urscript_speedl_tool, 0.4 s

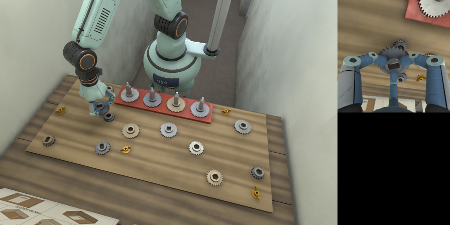R -255 639 485, -1 100 -1, 84 0 -55, 29, tips 0 -23 132, 20 11 132, -18 11 131. Base. Camera 730, 3 81 59, 100 -3 0

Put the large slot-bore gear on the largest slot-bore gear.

speedl(in_tool([0.248, 0.017, -0.085, 0.01, 0.02, 0.83]), a=5)
rq_move(229)
set_thumb([0.000, 0.000, 0.000])
set_index([0.000, 0.000, 0.000])
set_middle([0.000, 0.000, 0.000])
set_base([0.000, 0.000, 0.000])
